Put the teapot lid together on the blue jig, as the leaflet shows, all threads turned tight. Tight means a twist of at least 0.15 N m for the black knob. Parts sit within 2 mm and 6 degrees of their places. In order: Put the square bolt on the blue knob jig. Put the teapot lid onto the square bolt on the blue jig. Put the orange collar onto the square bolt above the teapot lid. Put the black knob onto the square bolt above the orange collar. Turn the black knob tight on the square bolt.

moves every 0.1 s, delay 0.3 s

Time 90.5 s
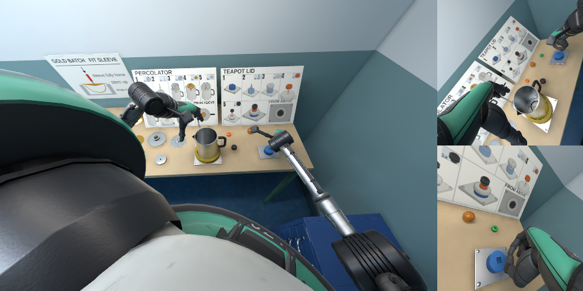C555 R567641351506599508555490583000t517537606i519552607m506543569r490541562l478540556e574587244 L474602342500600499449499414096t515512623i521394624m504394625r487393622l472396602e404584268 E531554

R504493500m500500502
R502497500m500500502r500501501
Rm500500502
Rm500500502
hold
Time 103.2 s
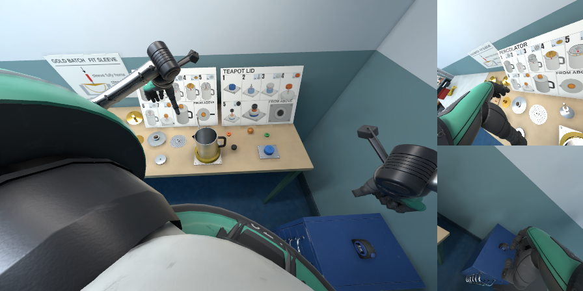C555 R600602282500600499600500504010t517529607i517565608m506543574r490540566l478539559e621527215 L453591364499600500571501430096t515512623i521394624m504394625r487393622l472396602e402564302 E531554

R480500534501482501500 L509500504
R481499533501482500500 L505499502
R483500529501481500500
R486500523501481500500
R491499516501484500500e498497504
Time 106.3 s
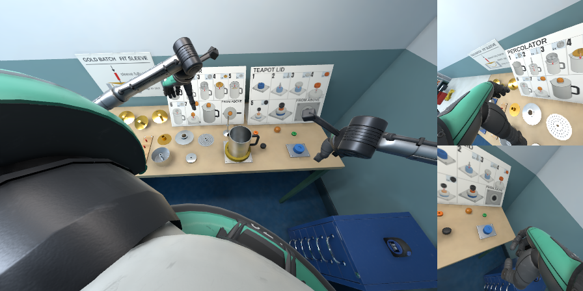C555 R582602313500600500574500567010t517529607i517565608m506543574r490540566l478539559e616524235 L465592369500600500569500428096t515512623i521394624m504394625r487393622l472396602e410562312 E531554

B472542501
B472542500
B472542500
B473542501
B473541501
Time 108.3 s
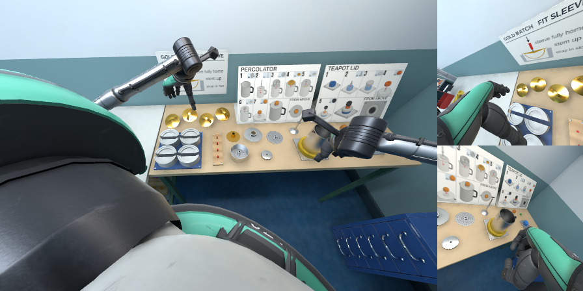C555 R583602313500600500574500567010t517529607i517565608m506543574r490540566l478539559e616524235 L465592369500600500569500428096t515512623i521394624m504394625r487393622l472396602e410562312 E531554

hold
hold
hold
hold
hold
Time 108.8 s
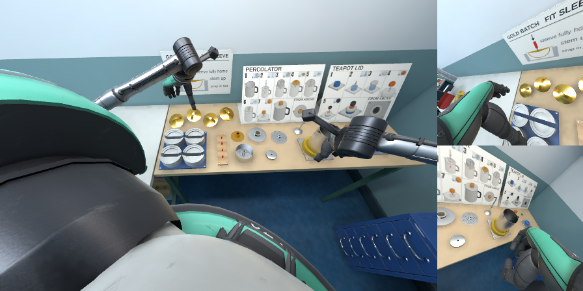C555 R583602313500600500574500567010t517529607i517565608m506543574r490540566l478539559e616524235 L465592369500600500569500428096t515512623i521394624m504394625r487393622l472396602e410562312 E531554

R500500498 L497500500m500501500r500501500
R505502491500498500500t499494501i499506500 L489502499t500494501i500506501m500506500r500506500l500504502e486488495
R511504483500496500500t499489500i499511499 L480505498500501500500t500489501i500511501m500512500r500512500l500509504e476478490
R512503480500496500500t498488503i498515504 L476505496t500488501i500512501m500512500r500512500
R511503481500497500500t497485510i498517512 L477504496t500487500i500512500m500512500r500512500
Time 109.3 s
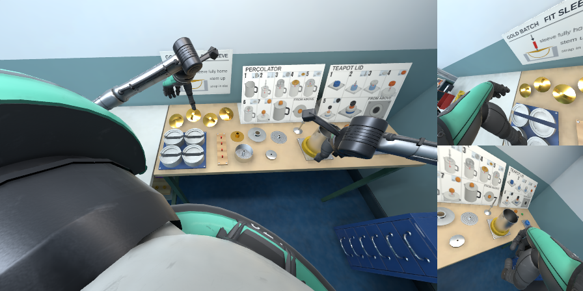C555 R583602313500600500574500567010t517529607i517565608m506543574r490540566l478539559e616524234 L465592370500600500569500428096t515512623i521394624m504394625r487393622l472396602e410562312 E531554

R511503482500498500500t499485515i499517516 L477504497t500494500i500502500m500502500r500506500l501505503
R511504483500498500500t501481513i500514511 L479504498500501500500t500489500i500505500m500503500r500506500l501507503e482473488
R513505481500497500500t501481507i500512505 L478505498t500497500m500504500r500503500l500508503e485494482
R517506475500497500500t502484501i501509501 L470507497500501500500t500497500r500504500l500505501
R519506470500496500500t499491499i500509498 L462509496i500503500m500505500
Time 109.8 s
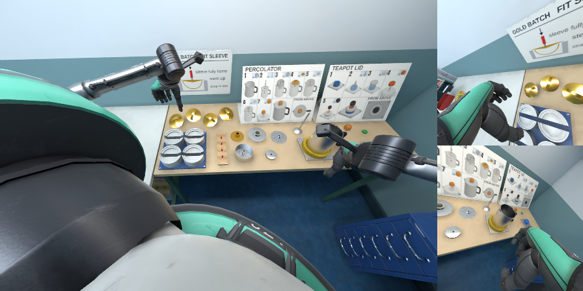C555 R589604303500600500570500571041t515510617i515588621m506543574r490540566l478539559e620525222 L453594368500600500568500427071t515495624i521411626m504410625r488410622l472405607e397549306 E531554

R521506465500495500500t499496499 L455508495500501501500t500486499i500506500
R523508461500495500500i500503499 L451510493t499500500i500500499m500501500
R525509460500495500500 L450511489501501501500t500503500i500500499m500501500
R525509460500495500500 L451511485i500499500
R525509459500495500500 L454510478500501501500
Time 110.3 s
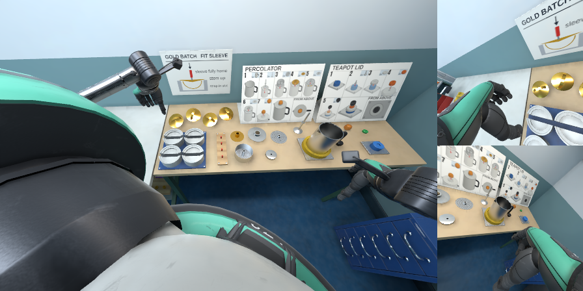C555 R599607287500600500564500577070t515488623i515603625m506543574r490540566l478539559e621529193 L433598366501600499566499425054t515485624i521417626m504415625r488415622l472413609e390560283 E531554

R525509460499495500500e473506446 L457509472500501501500
R523507465500495500500e474501459 L459508470e511514447
R519506471500495500500e477499469 L460508469500501501500e519519450
R514505480500496500500 L461510469e524519454
R509503487500497499500 L461509469500501500500e527518459
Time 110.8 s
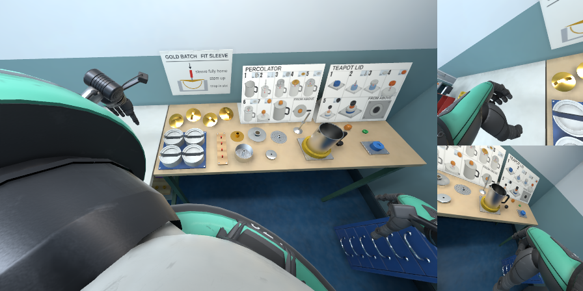C555 R611612267500600500557500582072t515488623i515606624m506543574r490540566l478539559e611534167 L410603357501600500565499424060t515491624i521416625m504416625r488415622l472413609e390567261 E531554

R505501493 L466507473500501500500e522511468
R502501497499499500500 L472507478500501501500e517507477
L480504485500501501500e514506486
L487503490500501500500e511506492
L493502494e506504496
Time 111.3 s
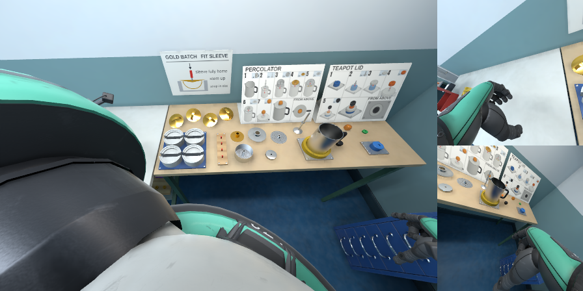C555 R618614257501600501552499586072t515488623i515606624m506543574r490540566l478539559e602534157 L389607340501600500563500422060t515491624i521416625m504416625r488415622l472413609e402576237 E531554

L497501498
L499500500
hold
hold
hold
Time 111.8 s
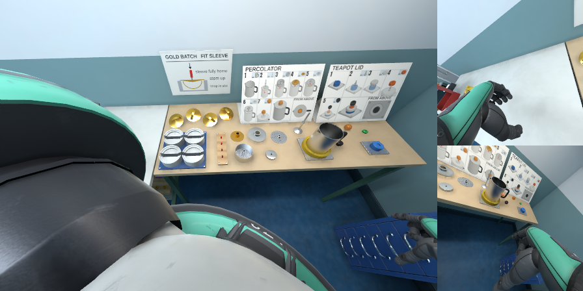C555 R618614256500600500551500586072t515488623i515606624m506543574r490540566l478539559e602534157 L383609335500600500562500421060t515491624i521416625m504416625r488415622l472413609e407578233 E531554

B497498503
B491494508
B484490514
B477486520
L500498495 B471481526
B466477531
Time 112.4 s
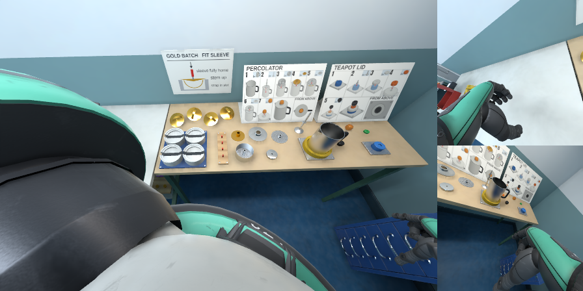C555 R618614256500600499551500586072t515488623i515606624m506543574r490540566l478539559e602534155 L383609335500600500562500421060t515491624i521416625m504416625r488415622l472413609e407578231 E531554

B463475534
R501500499 B460474536
B459474537
B460474536
B463475534
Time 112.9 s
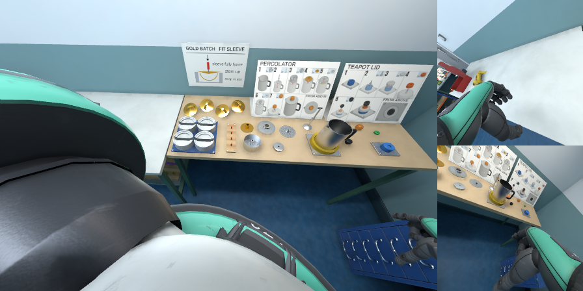C555 R618614257500600500551500586072t515488623i515606624m506543574r490540566l478539559e604534155 L383609335500600500562500421060t515491624i521416625m504416625r488415622l472413609e407578229 E531554

B466477531
B470480527
B475484522
B482489516
B490494509
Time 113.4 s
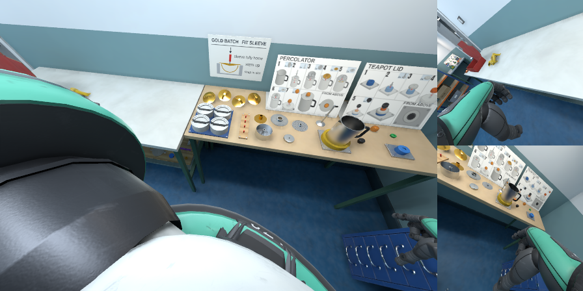C555 R618614257501600500551500586072t515488623i515606624m506543574r490540566l478539559e603534157 L383609335500600500562500421060t515491624i521416625m504416625r488415622l472413609e407578233 E531554

hold
hold
hold
hold
hold
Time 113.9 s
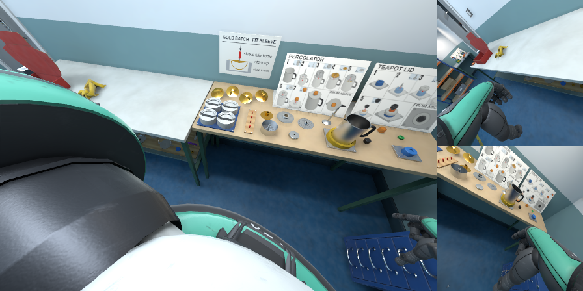C555 R618614257500600500551500586072t515488623i515606624m506543574r490540566l478539559e602534157 L383609335500600500562500421060t515491624i521416625m504416625r488415622l472413609e407578233 E531554

hold
hold
hold
hold
R500501500 L500501500
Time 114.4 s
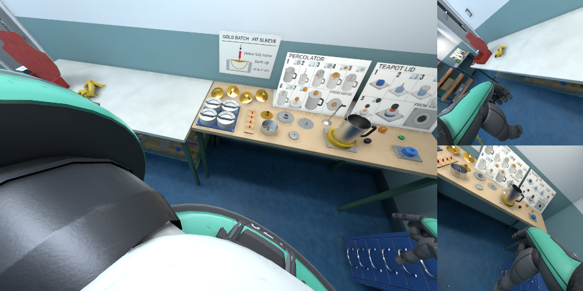C555 R618614257500600500551500586072t515488623i515606624m506543574r490540566l478539559e602534157 L383609335500600500562500421060t515491624i521416625m504416625r488415622l472413609e407578233 E531554

R500504499e502500502 L500504499e503508501
R500508500e503501503 L500508499e505514502
R499512500e502506503 L500511500e506518503
R500513501e502509502 L500513501e505519503
R500517501e502512503 L500517501e505522503
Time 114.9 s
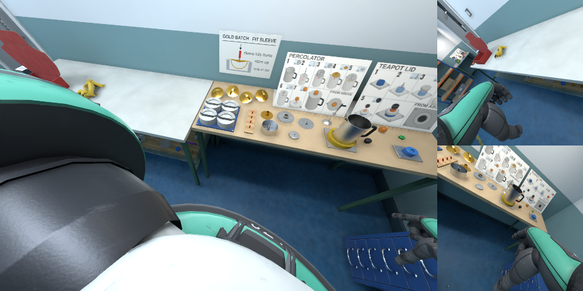C555 R618614256501600500551500586072t515488623i515606624m506543574r490540566l478539559e603533157 L382609335500600500562500421060t515491624i521416625m504416625r488415622l472413609e408578233 E531554

R499521500e502515503 L500520500e505524502
R500523500e502516503 L500522500e506525502
R500526500e503517505 L500525500e507525502
R500524500e503517504 L500524500e506524502
R500522500e501517503 L500522500e505523502
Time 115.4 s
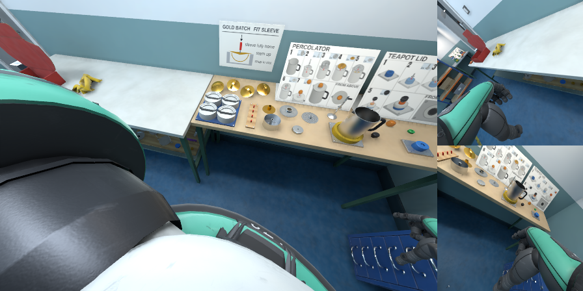C556 R617614255501600500551500586072t515488623i515606624m506543574r490540566l478539559e603529157 L382609333500600500562500421060t515491624i521416625m504416625r488415622l472413609e410581232 E531554

R500520500e500517502 L500520500e504522502
R500521500e501517503 L500521500e504522502
R500522500e501518503 L500522500499500500500e504522502
R500522500499500501500e501517503 L500521500e505521502
R500518500e500515502 L500518500e504519501
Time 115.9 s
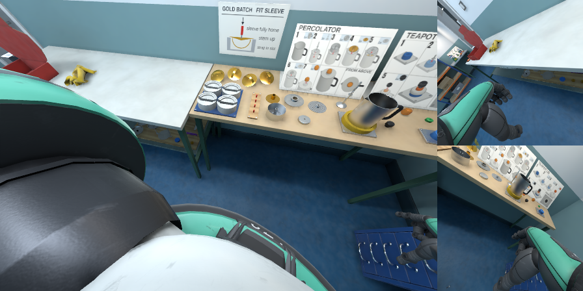C557 R615614252500600500551500586072t515488623i515606624m506543574r490540566l478539559e603526156 L380609330500600500562500422060t515491624i521416625m504416625r488415622l472413609e411581230 E531554

R500519500e500515502 L500519500e504519500
R500520500e500516503 L500520500e504520500
R500521500e500516503 L500521500e505520501
R500521500e500515503 L501520500e505519501
R500520500e500515503 L500519500e504519501
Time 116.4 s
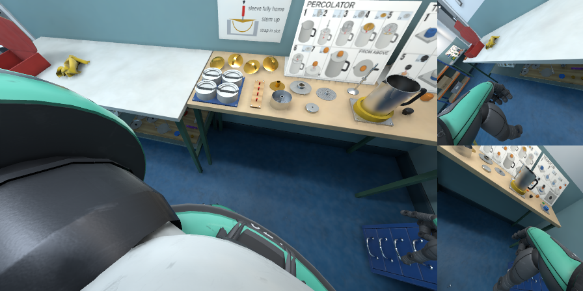C559 R613614249500600499551501586072t515488623i515606624m506543574r490540566l478539559e601523154 L378608327500600499562499422060t515491624i521416625m504416625r488415622l472413609e411580227 E531554

R500520500e499515503 L500519500500500501500e504519501
R500520500e499515503 L500520500e504520501
R500524500499500500500e500517505 L500521500e505521501
R500529499498500501500e503521507 L500523500e505521502
R499531499497500502500e504522507 L500522500e505520502
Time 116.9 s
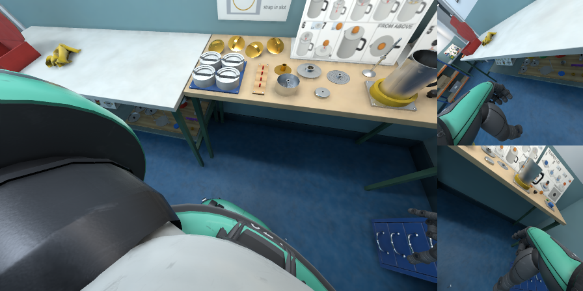C562 R611612245500600499551501586072t515488623i515606624m506543574r490540566l478539559e599518152 L375607322499600499562500422060t515491624i521416625m504416625r488415622l472413609e411578223 E531554

R499532499497500502500e505522509 L500521500e505520502
R499532499497500502500e505522509 L500521500e504520502
R499536498497500502500e506524510 L500523500e505521502
R499535498497500502500e506524510 L500522500e505520502
R499534498496500502500e506523510 L500521500e505519502
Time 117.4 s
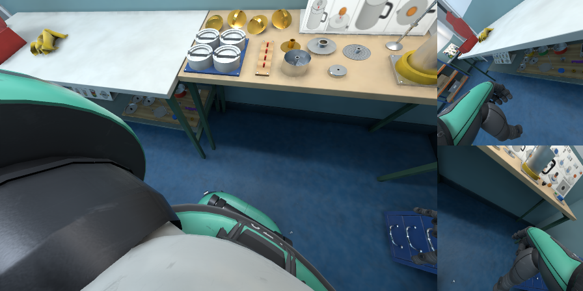C565 R607613239498600495550506586072t515488623i515606624m506543574r490540566l478539559e598515151 L371604316499600499563500422060t515491624i521416625m504416625r488415622l472413609e411574218 E531554

R499533498496500502500e506523510 L500520500e505519502
R498534497496500502500e506524510 L500521500e505520502
R499534497496500502500e505523510 L500520500e505519502
R498535497496500502500e506524511 L500521500e505520502
R498538496496500503500e508526512 L500523500e506520502
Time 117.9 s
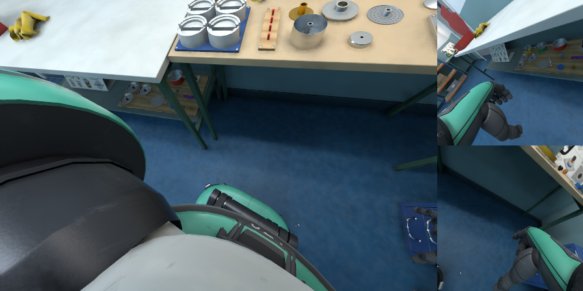C568 R603616233494599488549513586072t515488623i515606624m506543574r490540566l478539559e598512151 L367600309499600499563500423060t515491624i521416625m504416625r488415622l472413609e410570212 E531554

R498535496496500503500e507525511 L500521500e505518502
R498532497496500502500e506523510 L500518499e505517502
R498532496496500502500e506523511 L500518499e505518502
R498533496496500502500e505523511 L500519500e505518502
R498533495496500502500e505523511 L500519500e505518502
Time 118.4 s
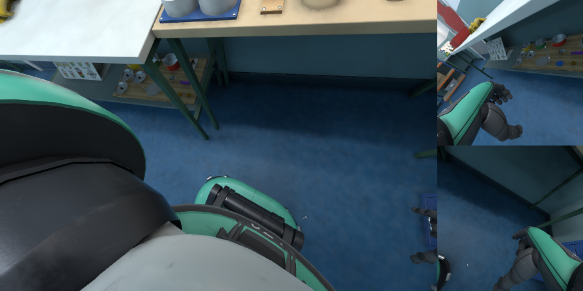C570 R598620225490598481547522585072t515488623i515606624m506543574r490540566l478539559e599509151 L363596300499600499564500423060t515491624i521416625m504416625r488415622l472413609e410564205 E531554

R497531495496500502500e504522511 L500518500e505517502
R497526496497500502500e502519509 L500515500e504516502
R498521497497500502500e502515507 L500512500e504513502
R499515497e502511506 L500508500501500499500e503508501
R499510498e502507504 L499505500
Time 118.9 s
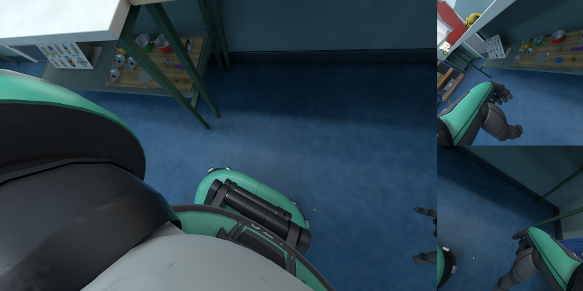C572 R594620217486595473545530584072t515488623i515606624m506543574r490540566l478539559e600504152 L358588291499600499566500425060t515491624i521416625m504416625r488415622l472413609e410556197 E531554

R499505499499500500500e503504503
Re502502501
hold
hold
hold
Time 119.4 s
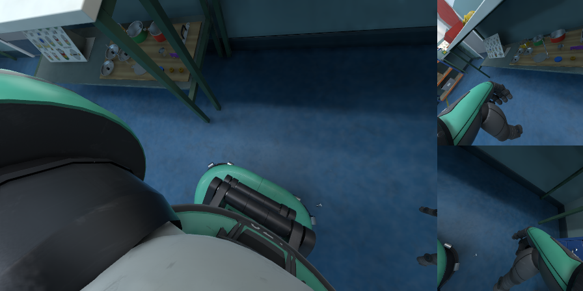C573 R592618214485594470543534584072t515488623i515606624m506543574r490540566l478539559e600501153 L356584286500600500567500425060t515491624i521416625m504416625r488415622l472413609e410552194 E531554

Rt501500500i500501500
Rt514509503i503509496m499500508r500500502
Rt543537499i508523488m498512534r500501521l501499507
Rt555570481i510531480m498557550r495531550l496510532
Rt537584464i511533473m500607517r489583543l483546544
Rt512561468i511520480m501594490r488600507l471579517
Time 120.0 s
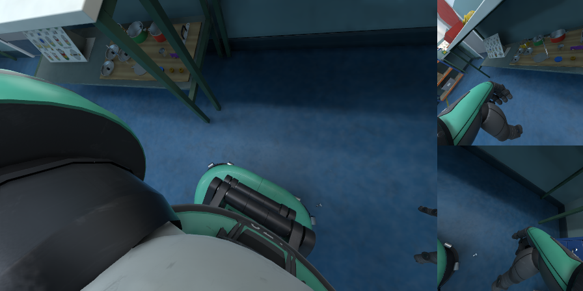C573 R592618214485594470543534584069t524492625i517609623m506543580r490540568l478538560e600501153 L356584286500600500567500425060t515491624i521416625m504416625r488415622l472413609e410552194 E531554

Rt497532481i509510488m502553473r493571480l475570492
Rt496514490i505504494m501516485l489540477
Rt496506496m500507493r499511488l498513487
Rt497503498
R499502498500501501500i500499501m500495506r500497503l501500500
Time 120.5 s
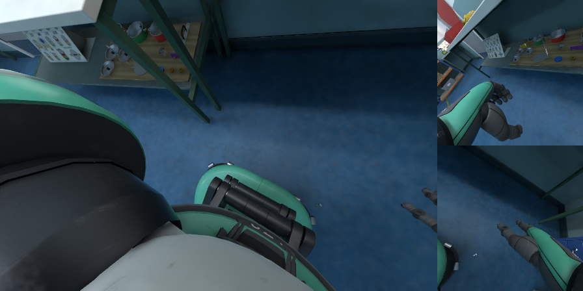C573 R592619214485594470543534584050t572583590i533643597m506653602r478641602l451616590e600501153 L356584286500600500567500425060t515491624i521416625m504416625r488415622l472413609e410552194 E531554

R494510494498503502500i500498503m500495506r501496505l501498502
R490518489496505503500m500496505
R487523486496505503500i500499500m500498503r500498502
R486525485496506503500i500502497m500500499r500501499l499504496
R485525485496506503500t499501500i500500499m500499500r500499500
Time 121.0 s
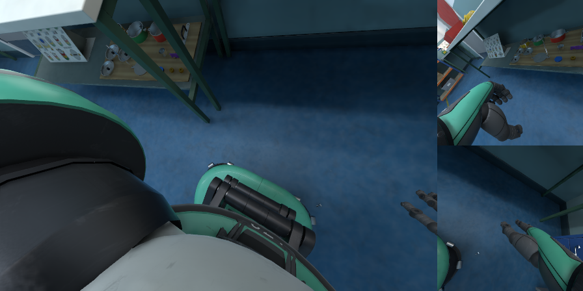C573 R590621212482593468545536582045t568587587i534642599m506652603r478643599l452619588e601502153 L356584286500600500567500425060t515491624i521416625m504416625r488415622l472413609e410552194 E531554

R487522486496505503500t498502499i500498503r500499501
R492513492498503502500t497503499m500497503
Rt501499500i500498502m500499501l501497503
R500500500i500500499
Ri500502497
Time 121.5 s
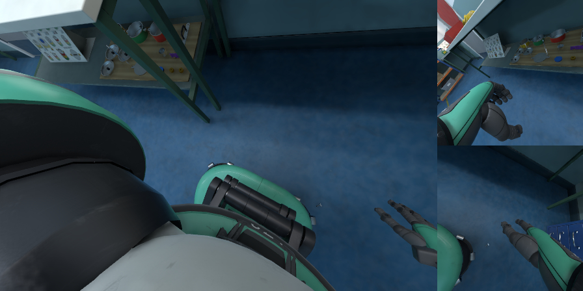C573 R582634204473589464551545574042t567589586i534641600m505650605r478642600l451622585e606512157 L356584286500600500567500425060t515491624i521416625m504416625r488415622l472413609e410552194 E531554

Ri500502497
hold
R498502498i500503497m500494506r500497503l501496504
R493512493498503501500i500498501m500493507r501495505l501495505
R488521487496505503500i499495504r501495505
R487525485496506503500i500503497m500498502r501500500l500499501
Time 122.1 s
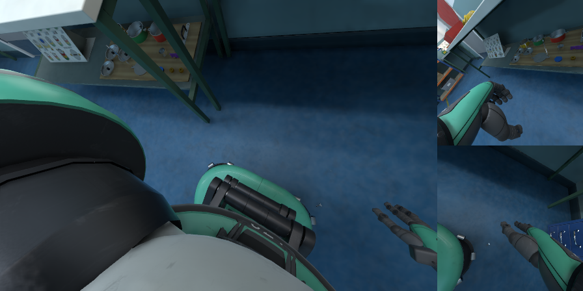C573 R582634204473589464551545574042t569587586i533638603m505650605r478642601l452618588e606512157 L356584286500600500567500425060t515491624i521416625m504416625r488415622l472413609e410552194 E531554

R486525485496506503500t499501500i500499501m500498502r500499500l500499501
R485525485496506504500t497502499i500498502m500498502r500499500
R486522486496505503500t496503499r500498502
R492513491t497503499m500499501r500497503
Rt503499501i500498501m500501499r500498502
